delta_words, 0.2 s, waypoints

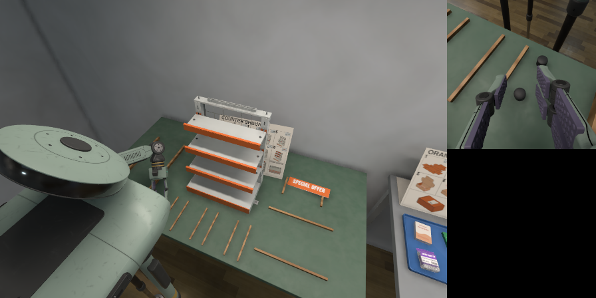R -342 977 653, 7 71 -71, -100 0 -10, 40. Base. Camera 1796, -2 70 71, 100 2 0

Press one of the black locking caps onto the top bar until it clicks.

R right 2 down 25 tipaway 0 B500500500
